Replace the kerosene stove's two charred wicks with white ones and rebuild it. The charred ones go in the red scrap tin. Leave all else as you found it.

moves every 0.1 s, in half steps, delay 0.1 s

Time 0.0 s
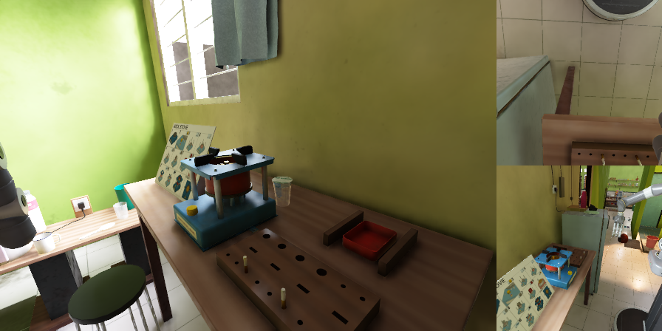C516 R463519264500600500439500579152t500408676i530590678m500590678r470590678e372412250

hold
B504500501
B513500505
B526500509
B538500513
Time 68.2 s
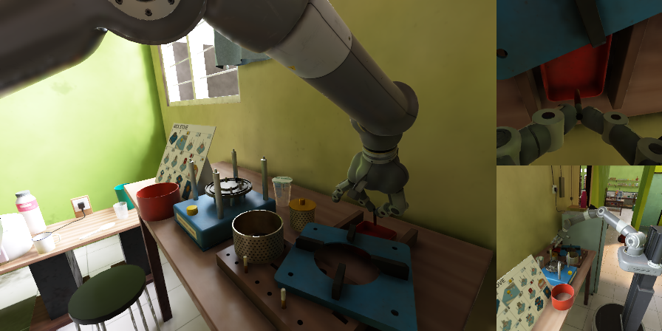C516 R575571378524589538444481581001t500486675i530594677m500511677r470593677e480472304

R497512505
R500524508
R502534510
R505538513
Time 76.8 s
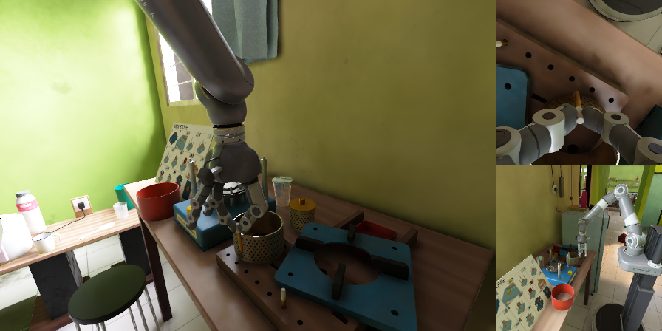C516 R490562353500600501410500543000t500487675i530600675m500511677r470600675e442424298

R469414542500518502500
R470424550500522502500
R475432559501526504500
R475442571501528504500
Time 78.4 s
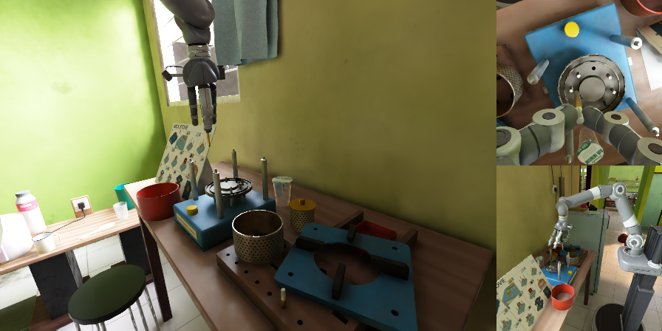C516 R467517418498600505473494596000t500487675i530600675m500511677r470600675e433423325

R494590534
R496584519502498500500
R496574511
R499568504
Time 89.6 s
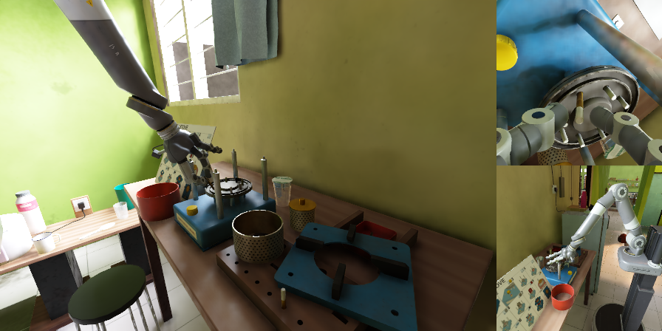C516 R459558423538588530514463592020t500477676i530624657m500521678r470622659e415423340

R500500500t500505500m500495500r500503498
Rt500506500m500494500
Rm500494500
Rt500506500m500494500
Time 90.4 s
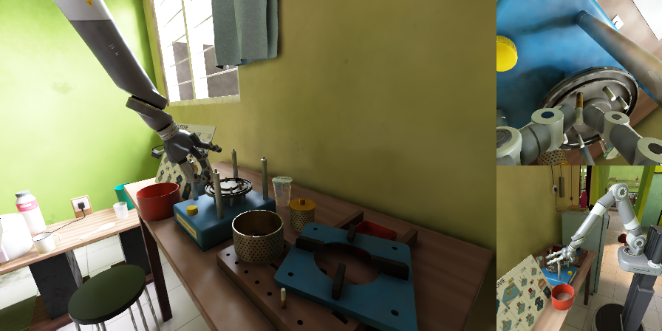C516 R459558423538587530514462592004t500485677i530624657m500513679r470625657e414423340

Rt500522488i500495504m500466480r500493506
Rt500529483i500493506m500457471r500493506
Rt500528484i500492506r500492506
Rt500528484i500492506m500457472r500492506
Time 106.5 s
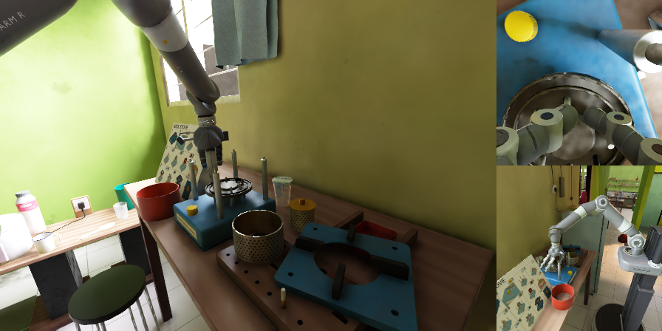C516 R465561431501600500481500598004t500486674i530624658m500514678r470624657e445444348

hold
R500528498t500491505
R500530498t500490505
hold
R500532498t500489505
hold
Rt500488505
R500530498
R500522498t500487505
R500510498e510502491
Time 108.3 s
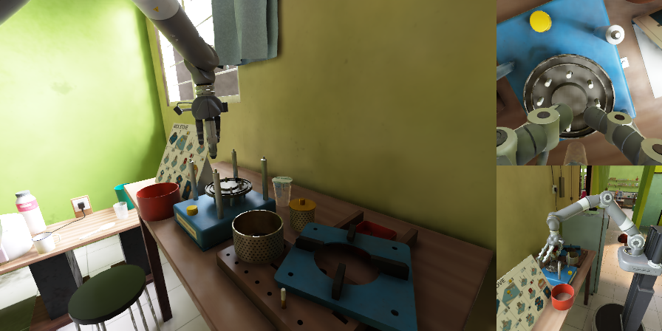C516 R466537433500600500473500596011t500481676i530624658m500515678r470625657e440437343

R525498513500466500500
R526500517500464500500
R526502517500464500500
R524502517500466500500
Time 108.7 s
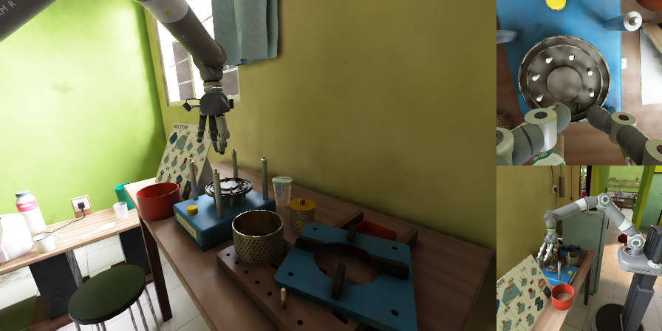C516 R472536436499600500449500586015t500480676i530624658m500518678r470625657e443440344

R526500515500466500500
R526500515500466500500
R528502514500466500500
R526502515500466500500
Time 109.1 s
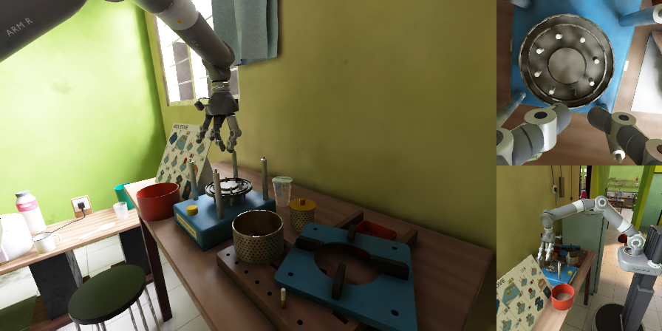C516 R477536438499600500430500571015t500480676i530624658m500518678r470625657e447445348

R526508515502466498500
R522520514502470498500
R514554507500482500500e523534509
R507584503
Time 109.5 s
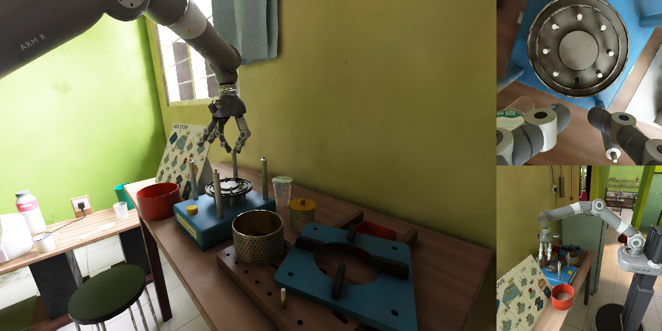C516 R483540442500600500413500550016t500480676i530624658m500518678r470625657e449451351

R502586500
R498568500
R498544498
R500528498
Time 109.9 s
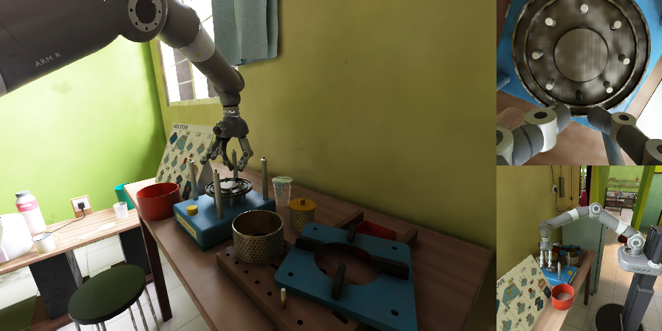C516 R483557442499600499413500549016t500480676i530624658m500518678r470625657e453458353

hold
R500504500
hold
hold
R500504500
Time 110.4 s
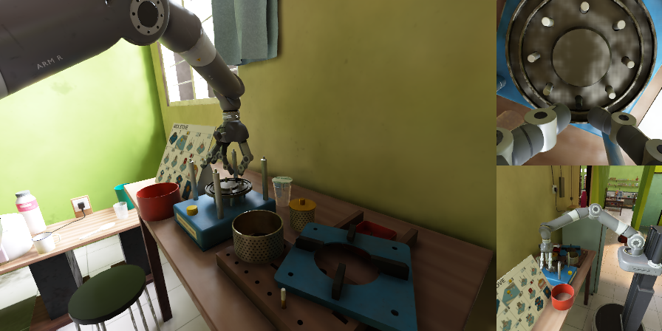C516 R483559442499600500413500549016t500480676i530624658m500518678r470625657e454460353

R500512500
R498522500
R498528500
R500524498
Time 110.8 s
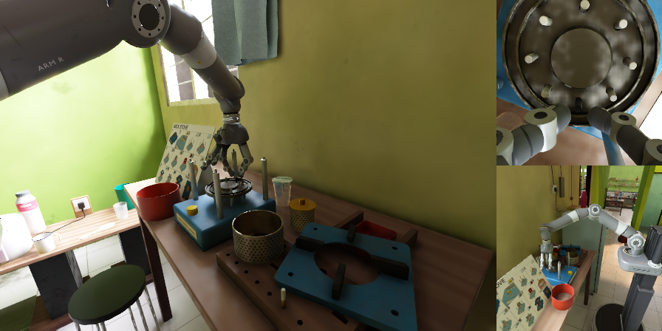C516 R483562442499600500413500549016t500480676i530624658m500518678r470625657e454461354

R502516498
R502508498
hold
R500500500
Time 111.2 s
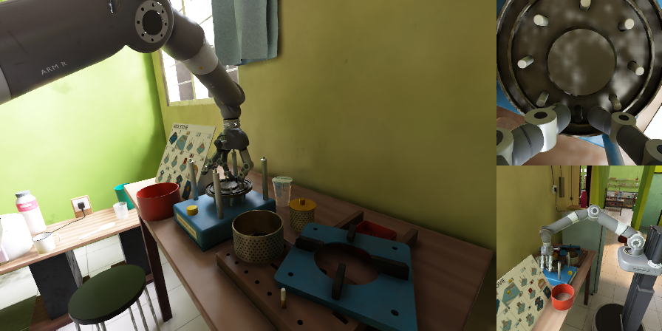C516 R483566442499600500413500549016t500480676i530624658m500518678r470625657e455462354

Rt500504500m500496500
Rt500505500m500495500
Rm500495500
Rt500505500m500495500
Rt500505500m500495500
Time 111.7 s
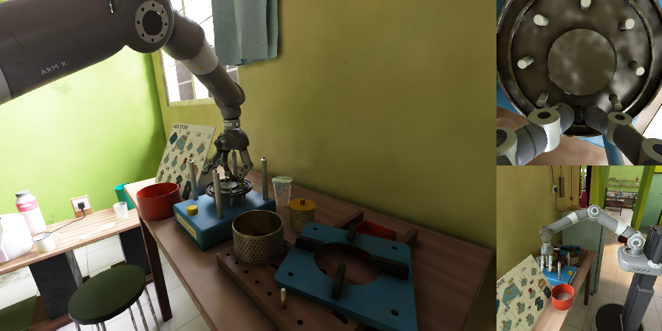C516 R483566442499600500413500549009t500483676i530624658m500515678r470625657e455462354

Rt500499500m500495500
Rt500505498m500491496r500499501
Rt500516492i500497502m500475486r500494505
Rt500527486i500493506m500462476r500493506
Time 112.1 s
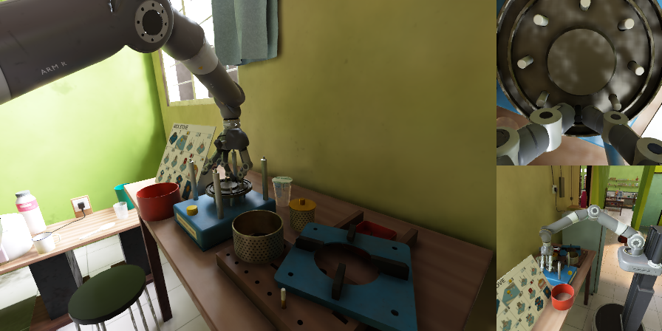C516 R483566442499600500413500549003t500484676i530624658m500511678r470624657e455462354

Rt500529484i500491508m500460473r500492506
R500498500t500529484i500492506m500460474r500492506
Ri500494505r500492506
Rt500528485i500494504r500492505
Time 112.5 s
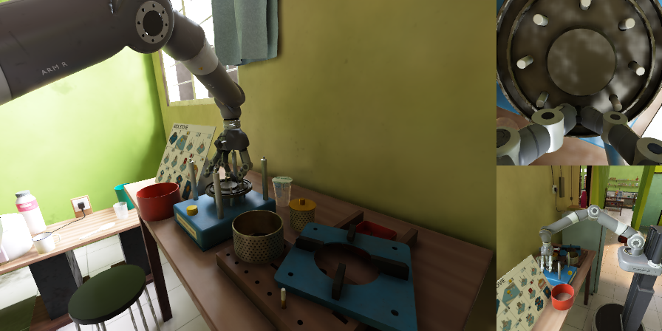C516 R483566442499600500413499549000t500486675i530613667m500510677r470615665e455462354

Ri500495503r500492505
Ri500497502r500492505
Rr500492505
Rr500492505
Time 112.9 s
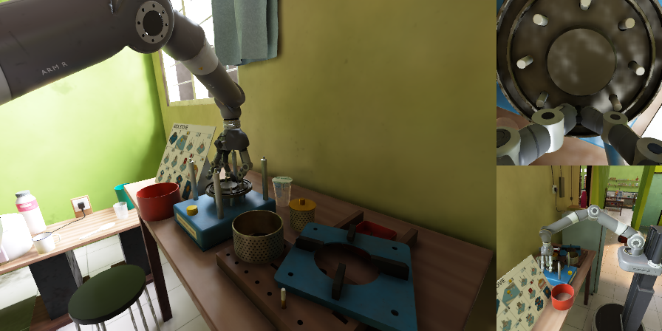C516 R483566442499600500413499549000t500486675i530604673m500510677r470605671e455462354

Rr500493504
R498496500
hold
hold
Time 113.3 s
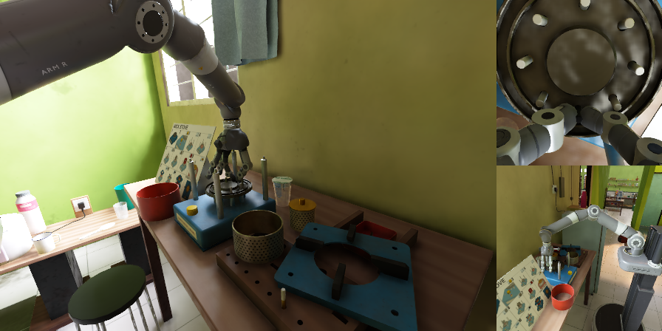C516 R483566442499600500413499549000t500486675i530605672m500510677r470598675e455462354

hold
R500490500
R500482500
R500476500502500498500
R500472498
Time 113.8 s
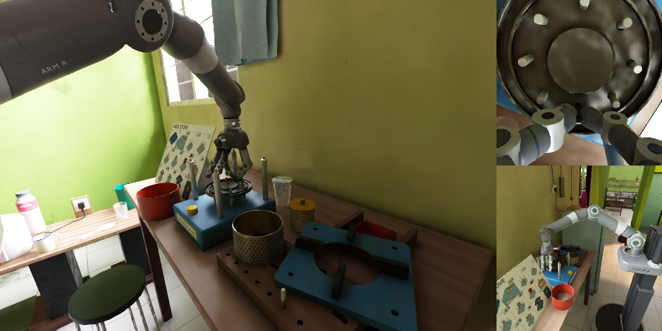C516 R483565442499600500413500549000t500486675i530606672m500510677r470598676e455462354

R500458498
R500450500
R500448500
R500452498
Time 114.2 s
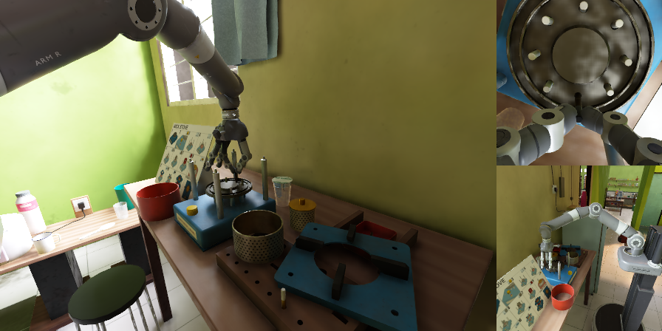C516 R483557442500600500413500549000t500486675i530606672m500510677r470597676e453458352

R500460498
R498476498
R500498500
hold
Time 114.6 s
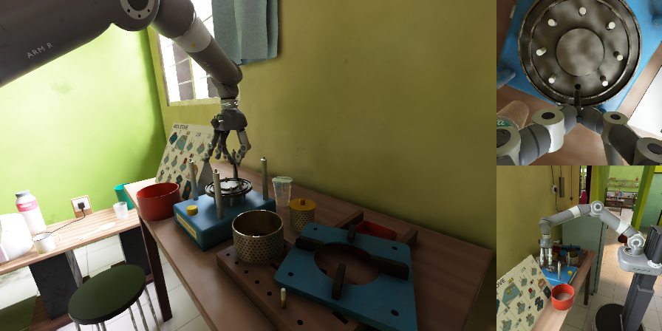C516 R483549442500600501413500549000t500487675i530606672m500510677r470597676e452455352

hold
hold
hold
hold
R500502500
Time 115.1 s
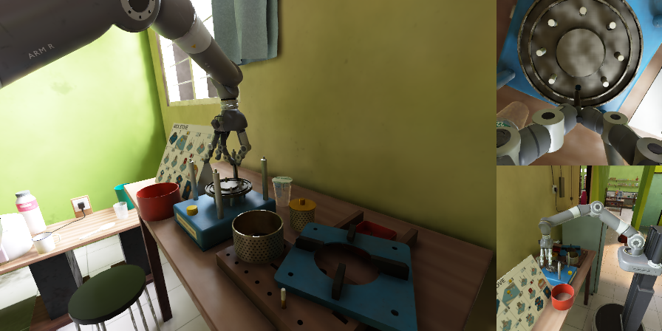C516 R483550442500600500413500549000t500487675i530606672m500510677r470597676e452455352

hold
hold
hold
R500490500
R500476500
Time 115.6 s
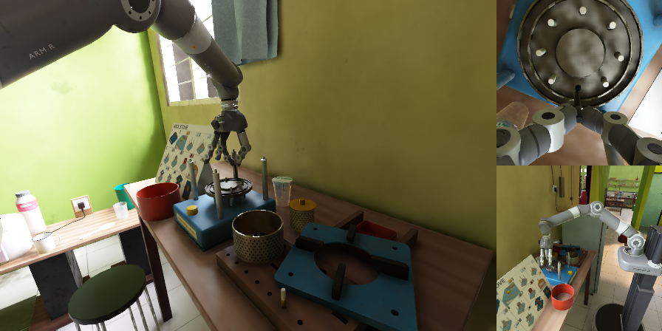C516 R483551442500600500413500549000t500487675i530606672m500510677r470597676e452455352

R500454498e497488495
R501436496
R504418489
R504404481
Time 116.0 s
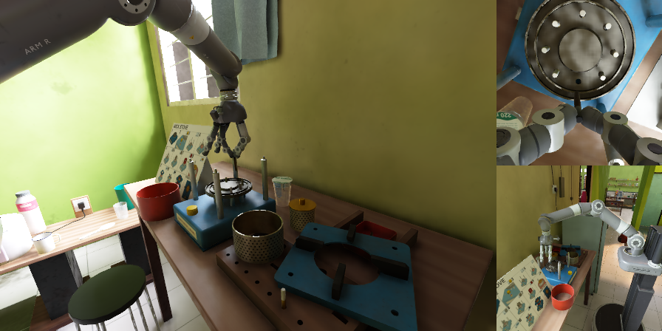C516 R483541442500600500413500549000t500487675i530606672m500510677r470597676e450452350

R508400472
R514406462
R534432451502506500500
R555462444506510499500
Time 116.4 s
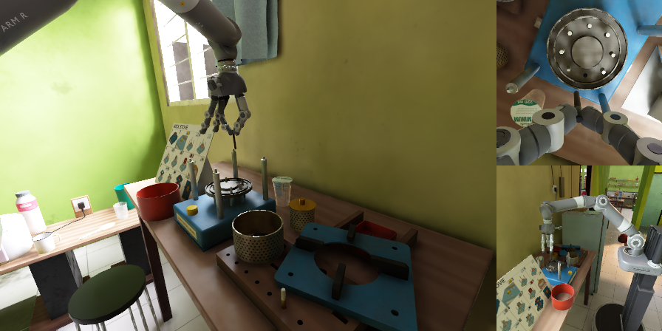C516 R484522437501600501413500549000t500487675i530606672m500510677r470597676e446443344

R570498441512514497500e522480435
R579524443516518496500
R581538442515518494500
R580540445515516494500
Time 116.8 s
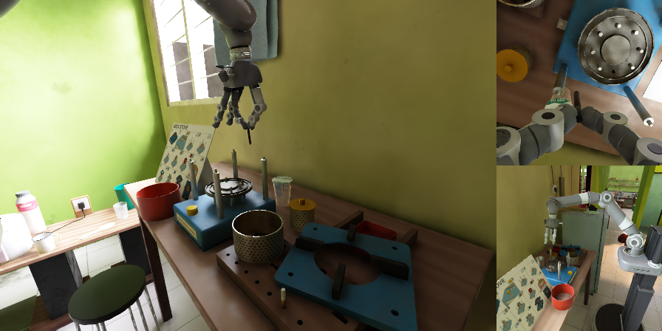C516 R497517425503600507418498557000t500487675i530606672m500510677r470597676e450438331

R578540445515516494500
R580540445515516494500
R582540444517516494500
R580540445517516494500
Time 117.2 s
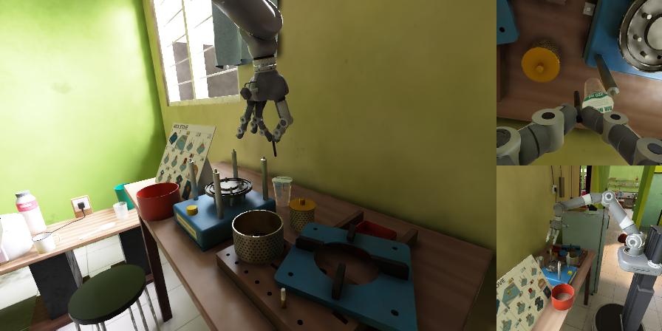C516 R517527411509598519426494567000t500487675i530606672m500510677r470597676e455437320

R580540445515516494500
R580540445515516494500
R580542445515516494500e532526450
R580542445517516494500
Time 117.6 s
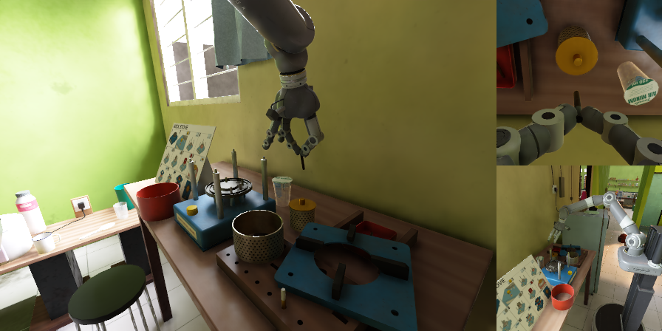C516 R535536399516594529435488575000t500487675i530606672m500510677r470597676e461441310

R579548449515516494500
R575554452513514495500
R575560458
R573566459502502498500
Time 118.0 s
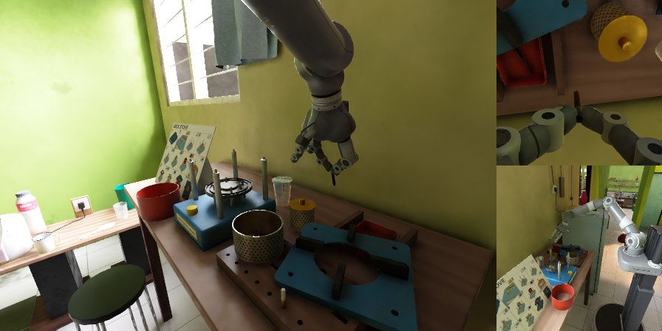C516 R553546388523590537444481580000t500487675i530606672m500510677r470597676e468449300

R570570463
R563572469
R554564475
R545552479
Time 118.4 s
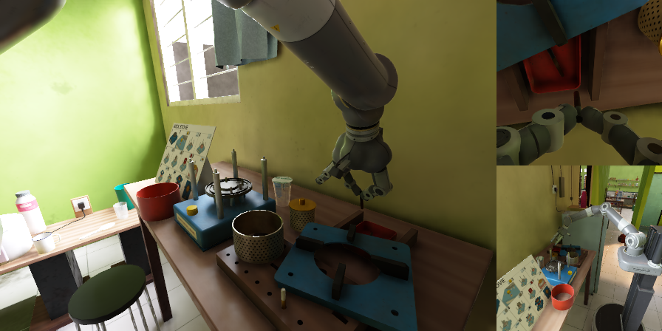C516 R567560380523590538444481581000t500487675i530606672m500510677r470597676e478464299

R531536485
R518522490
R507508496
hold
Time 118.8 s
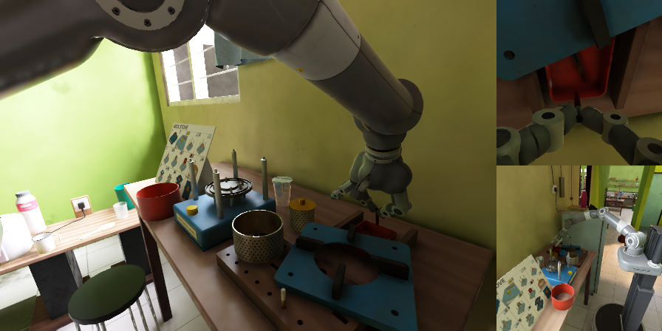C516 R576570376524590538444481581000t500487675i530606672m500510677r470597676e481474300

hold
hold
hold
R500500500
R500504502
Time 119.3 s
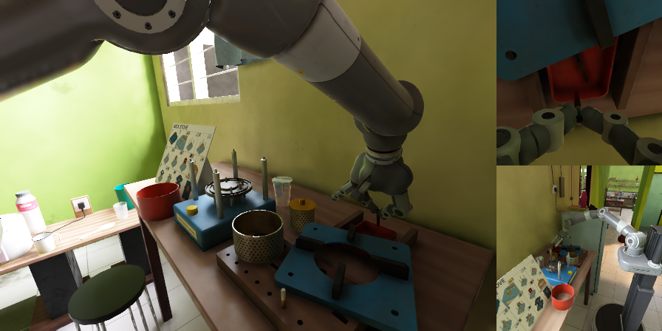C516 R576571376524589538444481581000t500487675i530606672m500510677r470597676e482474300

R503508503
R506518507
R507528513
R508536517
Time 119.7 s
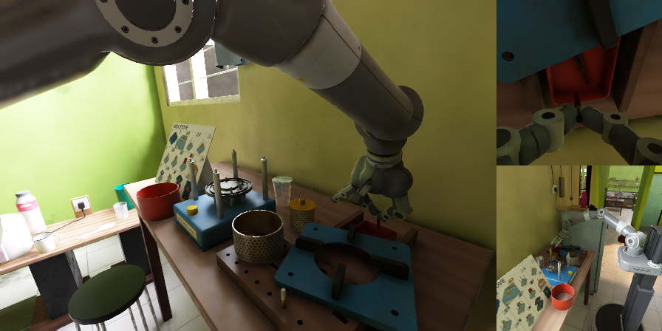C516 R577574377524590538444481581000t500487675i530606672m500510677r470597676e482476301

R510536516
R509532512
R506520509
R503510505t500514493i500501499m500478489
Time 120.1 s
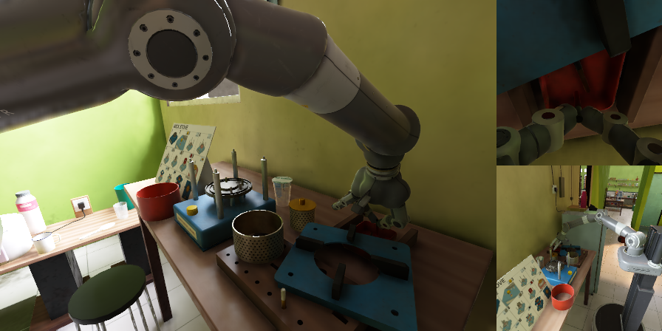C516 R579581380524590538444481581000t500487675i530606672m500510677r470597676e484483305

Rt500499500i500501500m500499500
Rt500498500m500501500
R500500498t500497500i500502499m500502500
Rt500497500m500503500
